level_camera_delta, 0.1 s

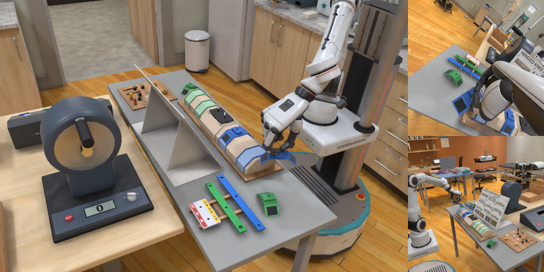R 253 704 885, 0 100 -1, -91 0 -42, 0, tips 25 55 154, 27 77 156, 9 64 89, -14 61 80, -31 59 72. Base. Camera 825, 1 59 81, 100 -2 0

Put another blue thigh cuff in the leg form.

R486498515500484501500t501507497i501493496m500500500r500500501l500500500 B500500500
